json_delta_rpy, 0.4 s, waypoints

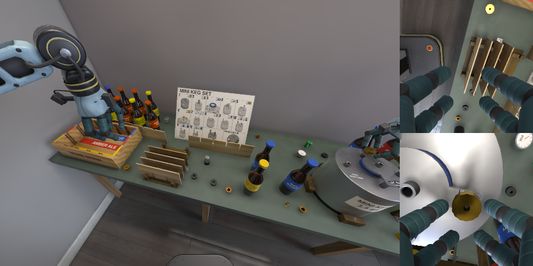R 459 -655 954, 0 0 -100, 100 3 0, 36, tips 19 -26 131, 19 26 131, -19 15 128, -19 -16 128. L 438 262 1072, 0 0 -100, 100 0 0, 30, tips 18 23 131, 19 -23 131, -19 -23 131, -19 23 131. Base. Head 0 45. Camera 135 -1 1369, 70 0 -71, 0 -100 0

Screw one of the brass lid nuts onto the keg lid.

{"right": {"position": {"x": 16.1, "y": 9.6, "z": -0.1}, "rotation": {"roll": -0.5, "pitch": -0.1, "yaw": 60.1}, "grip": 0.31, "thumb": {"thumb_x": 0.0, "thumb_y": 0.5, "thumb_z": 0.0}, "index": {"index_x": 0.0, "index_y": -0.9, "index_z": 0.0}, "middle": {"middle_x": 0.0, "middle_y": 10.1, "middle_z": 2.7}, "ring": {"ring_x": 0.0, "ring_y": -9.0, "ring_z": 3.0}}, "left": {"position": {"x": -0.2, "y": 0.6, "z": -0.1}, "rotation": {"roll": -0.7, "pitch": -0.1, "yaw": 0.0}, "grip": 0.29, "thumb": {"thumb_x": 0.0, "thumb_y": 0.2, "thumb_z": 0.1}, "index": {"index_x": 0.0, "index_y": 0.0, "index_z": -0.1}, "middle": {"middle_x": 0.0, "middle_y": -0.4, "middle_z": 0.1}, "ring": {"ring_x": 0.0, "ring_y": 0.9, "ring_z": 0.3}}, "base": {"forward": -0.8, "left": -0.6, "turn_left": 0.0}}
